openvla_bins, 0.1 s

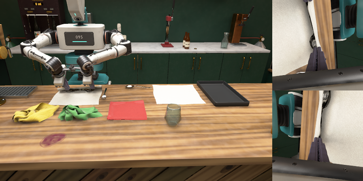R -441 -19 1280, -3 47 88, 2 88 -47, 2. L -281 -27 1285, -3 47 88, -3 -88 47, 2. Base. Camera 1463, 1 -91 -40

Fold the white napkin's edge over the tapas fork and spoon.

128 131 127 128 128 128 2 128 129 127 128 128 128 4 128 128 128
